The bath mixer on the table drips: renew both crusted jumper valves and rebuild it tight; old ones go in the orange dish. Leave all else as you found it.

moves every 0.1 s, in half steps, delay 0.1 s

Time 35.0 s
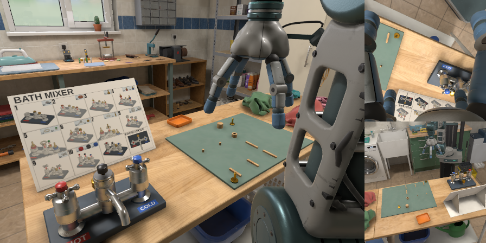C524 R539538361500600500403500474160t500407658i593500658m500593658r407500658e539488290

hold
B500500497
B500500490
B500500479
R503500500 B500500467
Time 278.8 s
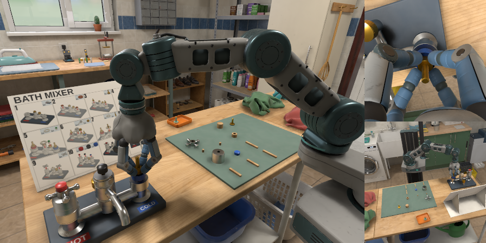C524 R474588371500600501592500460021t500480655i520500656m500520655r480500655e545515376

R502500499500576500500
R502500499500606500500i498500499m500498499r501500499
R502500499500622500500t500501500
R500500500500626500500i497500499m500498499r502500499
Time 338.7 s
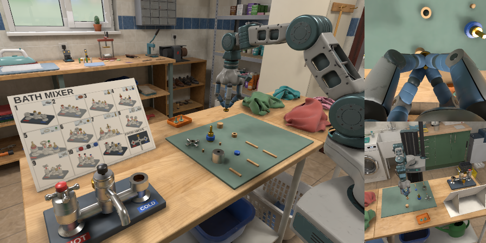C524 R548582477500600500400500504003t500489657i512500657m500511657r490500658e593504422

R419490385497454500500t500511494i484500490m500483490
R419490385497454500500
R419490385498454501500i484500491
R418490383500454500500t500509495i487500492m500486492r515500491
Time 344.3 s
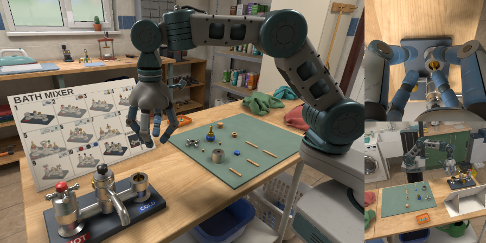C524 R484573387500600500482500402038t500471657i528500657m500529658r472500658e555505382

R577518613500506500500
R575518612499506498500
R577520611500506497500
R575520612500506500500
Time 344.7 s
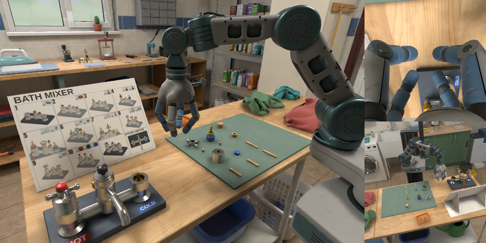C524 R502578414500600500478500403039t500471657i529500657m500529658r472500658e571502396

R577520611500506500500
R575518612500506500500
R575518612502506499500
R574518610502506499500
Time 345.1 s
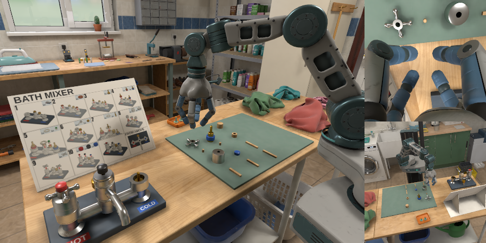C524 R518582437500600500474500404039t500471657i529500657m500529658r472500658e581502406

R572520605500506500500
R561520592500506500500
R551522575500506500500
R532528549
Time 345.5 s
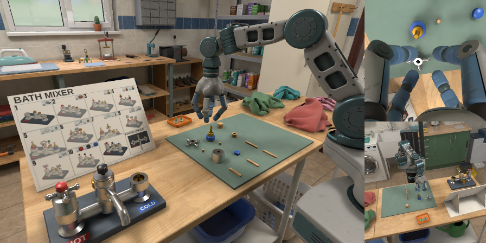C524 R531586456500600499470499405039t500471657i529500657m500529658r472500658e586504414

R518534527
R506524510503500500500
hold
hold
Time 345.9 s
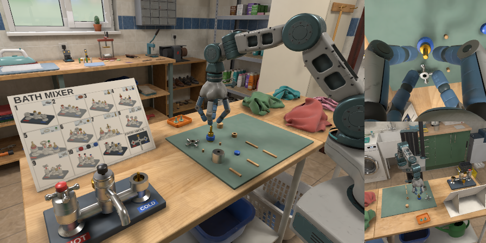C524 R533591459500600500469500405039t500471657i529500657m500529658r472500658e587505416

hold
hold
R500520500
R500542500e497518508
R500560500
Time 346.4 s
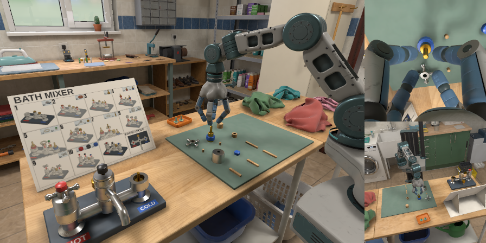C524 R533593459500600500469500405039t500471657i529500657m500529658r472500658e586507417

R500562500
R500552500
R500536500
R502518499
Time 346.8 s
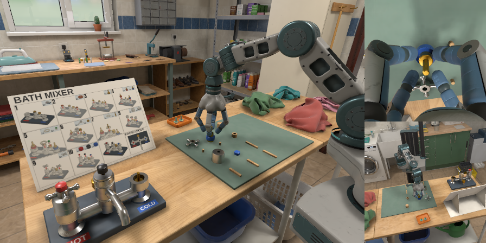C524 R533605460501600500469500405039t500471657i529500657m500529658r472500658e584511419

hold
R500500500
hold
hold
hold
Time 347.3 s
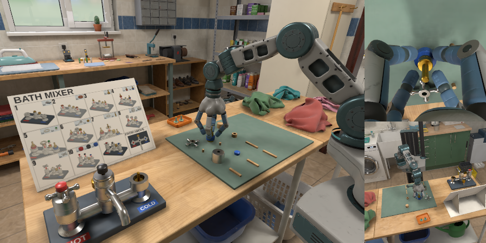C524 R533606459500600500469500405039t500471657i529500657m500529658r472500658e584511419

Rt500505500i496500500m500495500r505500500
hold
Rt500505500i496500500m500495500r505500500
Rt500505500i496500500m500495500r505500500
Rt500505500i496500500m500495500r505500500
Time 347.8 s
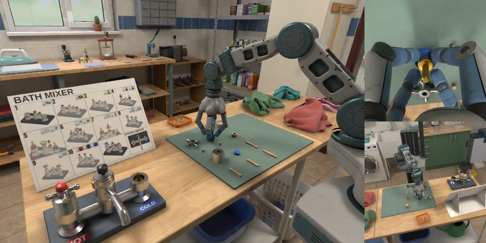C524 R533606459500600500469500405029t500476657i525500657m500524658r476500658e584511419

Rt500505500i496500500m500495500r505500500
Rt500505500i496500500m500495500r505500500
Rt500499500i496500500m500497500r505500500
Rt500505498i494500498m500493497r507500497
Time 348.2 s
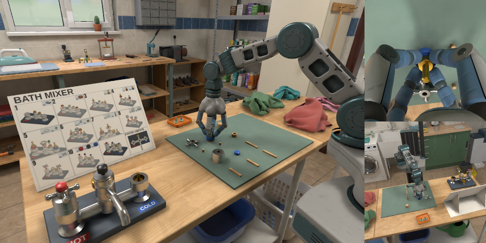C524 R533606460500600500469500405021t500480658i521500658m500520658r481500658e584511419

Rt500514493i481500490m500480489r519500489
Rt500522487i470500481m500469480r531500479
Rt500523486i467500478m500466477r533500477
hold
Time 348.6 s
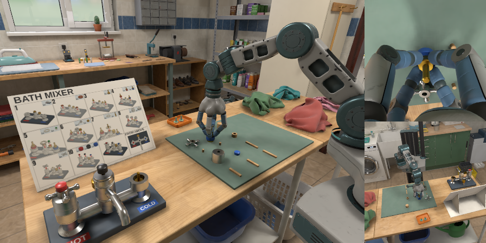C524 R533606459500600500469500405017t500482657i519500657m500518657r483500657e584511419

hold
R500480500
R500458500
R497430497500498500500
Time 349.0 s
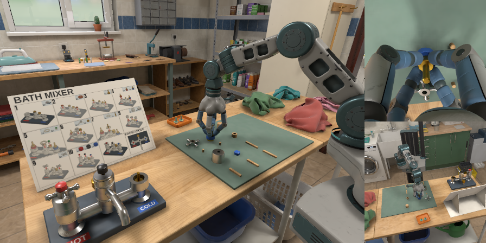C524 R533602459500600500469500405017t500482657i519500657m500518657r483500657e585509418

R494410490500496500500
R481404472500486500500
R467414449499476498500
R448444424499464498500
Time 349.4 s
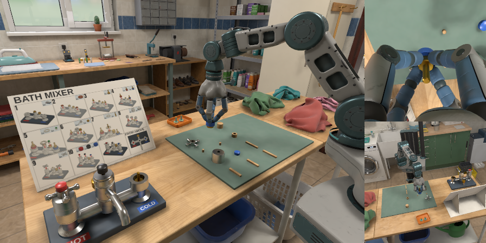C524 R530584454500600500478500402017t500482657i519500657m500518657r483500657e587503413

R433470404499454498500
R427484391500448500500
R427486388500446500500
R426486390500446500500
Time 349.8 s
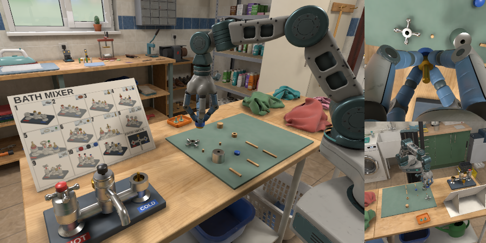C524 R515579433500600500513500401017t500482657i519500657m500518657r483500657e580501404

R426488390500446500500
R426488390500448500500
R426488390500448500500e446518459
R426488390500446500500
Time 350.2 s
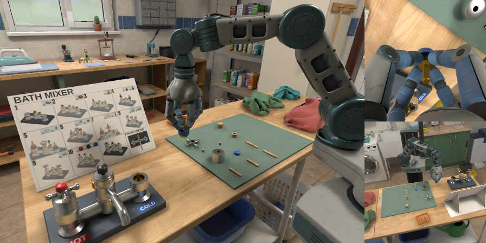C524 R500577410500600501549501413017t500482657i519500657m500518657r483500657e570503395

R427490391499446498500
R426488390498448501500
R427488391498448501500
R434490399498452501500
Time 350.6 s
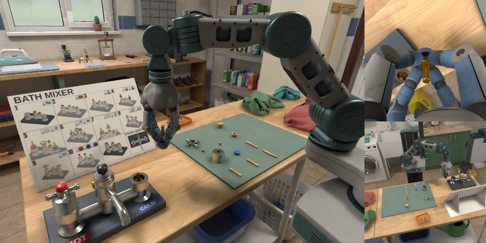C524 R485574387500600500578500438017t500482657i519500657m500518657r483500657e556507385

R440496409500456500500
R453510430500466500500
R466520448501476502500
R483530475500486503500
